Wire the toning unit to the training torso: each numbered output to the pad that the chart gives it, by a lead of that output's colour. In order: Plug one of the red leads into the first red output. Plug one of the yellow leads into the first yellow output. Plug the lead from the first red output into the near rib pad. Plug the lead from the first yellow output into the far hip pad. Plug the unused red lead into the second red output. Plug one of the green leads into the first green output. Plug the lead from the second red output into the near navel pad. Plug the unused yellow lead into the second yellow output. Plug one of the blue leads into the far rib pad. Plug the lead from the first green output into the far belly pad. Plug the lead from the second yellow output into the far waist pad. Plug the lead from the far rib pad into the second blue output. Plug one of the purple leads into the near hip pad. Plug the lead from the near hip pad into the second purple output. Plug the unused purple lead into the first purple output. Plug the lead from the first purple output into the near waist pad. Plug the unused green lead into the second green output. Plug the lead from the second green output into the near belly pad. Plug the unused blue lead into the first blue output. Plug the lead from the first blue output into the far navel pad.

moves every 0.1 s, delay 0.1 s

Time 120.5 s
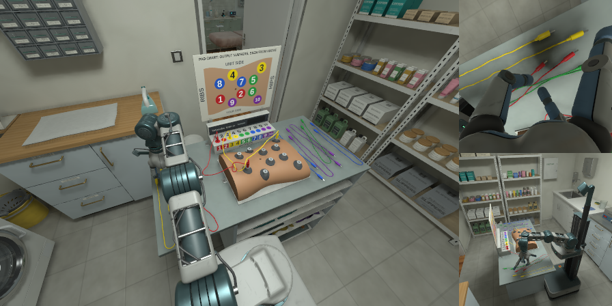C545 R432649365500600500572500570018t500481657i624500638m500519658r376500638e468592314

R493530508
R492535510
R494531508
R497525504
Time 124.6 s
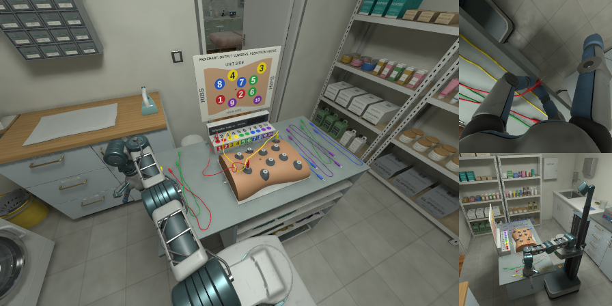C545 R409667353510599503463501593006t500487657i613500648m500513657r388500647e450612312

R495502498
R495502498
R497503499
R500503500
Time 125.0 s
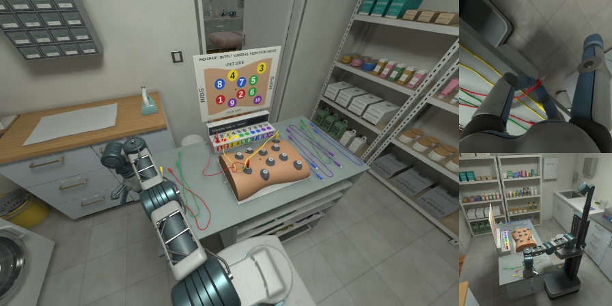C545 R407668352510599503463501593006t500487657i613500648m500513657r388500647e449613312

R501503500
R501504501
R501505501
R501505501
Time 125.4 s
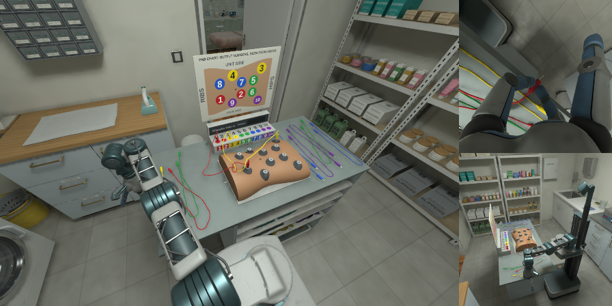C545 R407669352510599503463501593006t500487657i613500648m500513657r388500647e449614312

R501505501
R502505501
R505503502
R508501503
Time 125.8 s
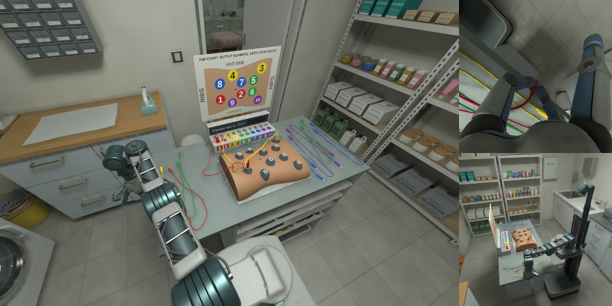C545 R407671352510599503463501593007t500487657i613500648m500513657r388500647e450616312

R507500503
hold
hold
Rt500508496i501500499m500488494
R505498503t500514492i499500500m500478487r502500502
